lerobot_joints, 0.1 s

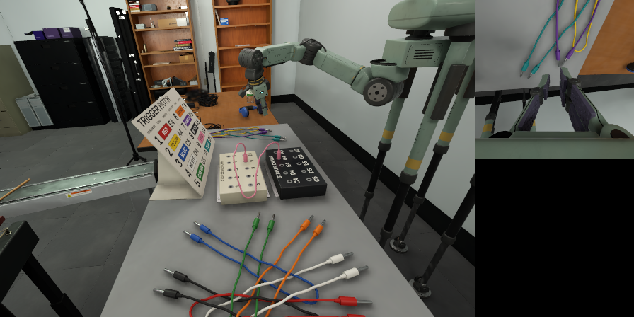R joints 38 112 -89 95 -72 112 31, 696 19 136, -15 -37 -92, 45 -85 27, 18. Torso joints 599. Base. Camera 579 1001 447, 22 -84 -49, -97 -22 -6
{"j1.pos": 37.6, "j2.pos": 112.0, "j3.pos": -88.9, "j4.pos": 94.8, "j5.pos": -72.4, "j6.pos": 112.5, "j7.pos": 31.0, "grip.pos": 15, "t1.pos": 599.2, "forward.pos": 0.0, "left.pos": 0.0, "turn_left.pos": 0.0}

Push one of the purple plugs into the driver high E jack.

{"j1.pos": 35.8, "j2.pos": 111.4, "j3.pos": -97.8, "j4.pos": 92.1, "j5.pos": -73.0, "j6.pos": 111.4, "j7.pos": 24.1, "grip.pos": 15, "t1.pos": 598.8, "forward.pos": 0.0, "left.pos": 0.0, "turn_left.pos": 0.0}
